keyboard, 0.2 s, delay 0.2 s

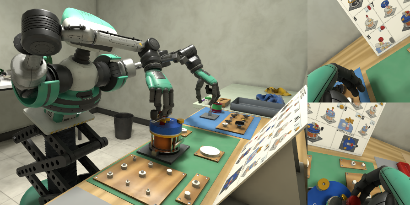R 38 213 704, -1 100 0, 41 0 -91, 13, tips 9 33 123, 24 63 125, 6 60 124, -10 42 56, -22 42 51. L 234 224 931, 0 100 0, -89 0 45, 29, tips 15 -24 124, 24 -69 125, 6 -69 125, -10 -40 66, -22 -40 59. Base. Camera 356, 1 25 97, 100 -5 0

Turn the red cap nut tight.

R> f1 q7 z5 thumb 0 -3 0 index 0 1 0 middle 0 3 0
